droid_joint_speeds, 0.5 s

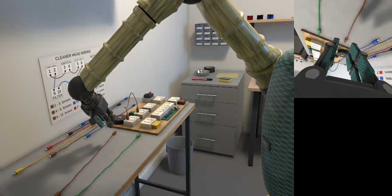R joints 141 -13 4 93 -30 -66 -51, 760 -210 109, -14 -61 -78, 98 -21 -1, 30. Torso joints 476. Camera 500 701 499, 9 -95 -31, -100 -7 -6

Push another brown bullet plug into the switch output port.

[-0.40, -0.01, 0.06, -0.11, -0.77, -0.59, 0.49, 0.73, 0.001]
